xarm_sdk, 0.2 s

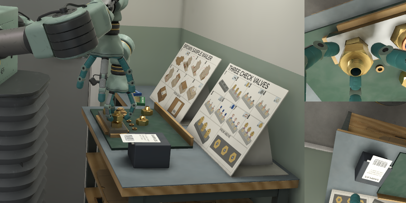R 403 -135 256, 0 0 -100, 0 100 0, 142, tips 0 -82 147, 71 41 147, -71 41 147. L 421 252 73, 0 0 -100, -47 88 0, 50, tips 0 32 146, 29 -16 147, -29 -16 146. Base. Camera 502 -1451 572, 2 97 -25, 100 0 7
right.set_servo_cartesian([403.3, -135.1, 256.2, -180.0, -0.2, 179.8])
right.set_gripper_position(850)
right.move_thumb(0.0, -81.8, 146.7)
right.move_index(70.7, 40.8, 146.7)
right.move_middle(-70.7, 40.8, 146.7)
left.set_servo_cartesian([421.2, 251.9, 73.3, 180.0, 0.0, -152.0])
left.set_gripper_position(296)
left.move_thumb(0.0, 32.4, 146.3)
left.move_index(28.6, -16.0, 146.7)
left.move_middle(-28.8, -16.2, 146.3)
base.move(0.0, 0.0, 0.0)

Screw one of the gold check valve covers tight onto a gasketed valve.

right.set_servo_cartesian([403.4, -135.0, 256.2, -180.0, -0.1, 179.8])
left.set_servo_cartesian([421.1, 251.9, 73.3, 180.0, -0.1, -152.2])
left.set_gripper_position(246)
left.move_thumb(0.0, 28.4, 146.3)
left.move_index(23.6, -14.0, 146.7)
left.move_middle(-24.8, -14.2, 146.3)
base.move(-0.2, -0.1, 0.0)
